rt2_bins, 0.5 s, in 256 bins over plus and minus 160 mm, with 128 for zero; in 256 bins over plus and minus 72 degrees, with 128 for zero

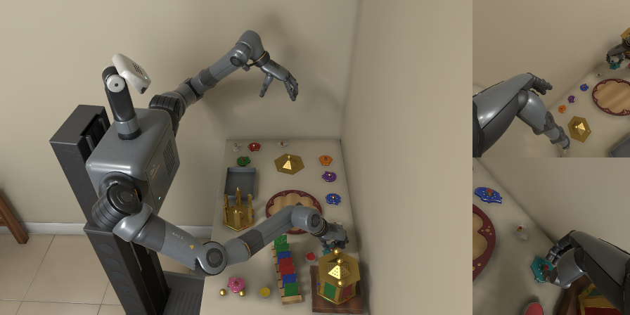R 663 66 821, 0 0 -100, 93 37 0, 21, tips 17 28 123, 25 66 125, 6 66 124, -13 40 67. L 423 437 1186, 0 0 -100, -100 0 0, 96, tips 17 13 122, 29 -106 123, 6 -107 125, -18 -107 121. Base. Camera 591 -847 2050, -19 72 -67, 98 20 -6

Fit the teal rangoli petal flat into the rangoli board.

0 129 128 115 128 128 128 198 128 128 128 128 128 128 128 128 128 128 128 128 128 128 128 128 128 128 0 128 128 128 128 128 128 128 128 128 128 128 128 128 128 128
